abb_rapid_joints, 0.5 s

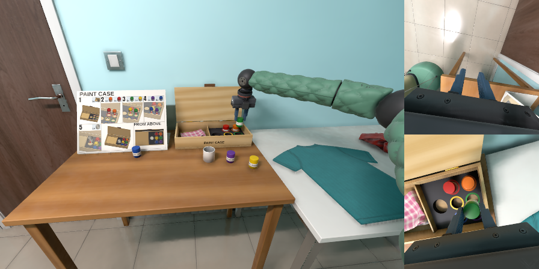R joints 108 53 -102 86 94 -85 41, 899 -419 920, 17 -2 -99, -16 -99 0, 35. L joints 103 70 -87 96 95 -104 -75, 741 564 963, 0 1 -100, 98 -19 0, 29. Torso joints 454. Base. Camera 151 -21 1243, 86 -22 -46, -24 -97 0
T_ROB_R: MoveAbsJ [107.6,52.7,-102.4,85.8,93.9,-84.7,41.4], vmax, fine, tool0;
T_ROB_R: g_MoveTo 35.0;
T_ROB_L: MoveAbsJ [102.7,70.4,-87.4,95.6,95.2,-103.9,-75.2], vmax, fine, tool0;
T_ROB_L: g_MoveTo 28.5;
Set_torso [454.4];
Set_base [0.0,0.0,0.0];

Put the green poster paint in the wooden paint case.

T_ROB_R: MoveAbsJ [107.5,52.5,-102.3,85.4,93.7,-84.5,41.1], vmax, fine, tool0;
T_ROB_R: g_MoveTo 31.0;
